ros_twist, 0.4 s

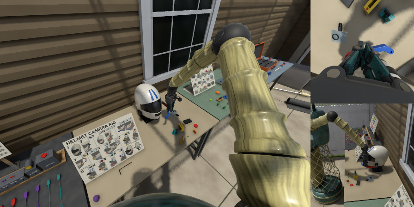R 838 -338 985, 2 -1 -100, -56 83 -1, 6. Base. Head -15 40. Camera 132 -23 1685, 74 -19 -64, -26 -97 0

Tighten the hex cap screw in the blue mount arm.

twist: {linear: {x: -0.004, y: 0.033, z: -0.002}, angular: {x: 0.04, y: -0.02, z: -2.20}}
gripper: {position: 0.000}
cmd_vel: {linear: {x: 0.000, y: 0.000}, angular: {z: 0.000}}
head: {pan: 0.00, tilt: 0.00}
